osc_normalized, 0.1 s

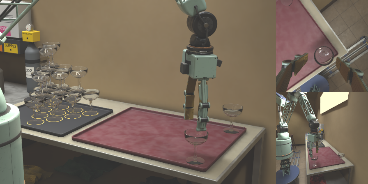R 443 -592 941, 0 3 -100, -77 -63 -2, 106. Base. Camera -1003 -1030 1459, 88 40 -27, 42 -91 1

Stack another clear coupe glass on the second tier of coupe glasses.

[-0.001, -0.005, -0.004, 0.000, 0.000, 0.000, -0.21, 0.000, 0.000, 0.000]
